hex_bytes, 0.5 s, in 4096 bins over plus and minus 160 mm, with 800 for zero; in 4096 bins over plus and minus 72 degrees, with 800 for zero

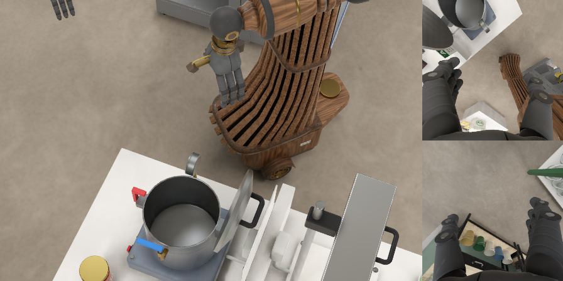R -504 1835 1541, 0 100 0, 40 0 -92, 126, tips 0 -75 145, 23 74 147, 0 74 147, -23 74 147. L 26 1475 978, -4 100 3, -44 -5 90, 117, tips 0 69 145, 23 -66 147, 0 -66 147, -23 -66 147. Camera 2949, 0 88 48, 100 0 0

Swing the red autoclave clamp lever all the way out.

800800800800800800000800800800800800800800800800800800800C1D922A0D58D8F959051B8007978098008CF8058008CF8058008CF805
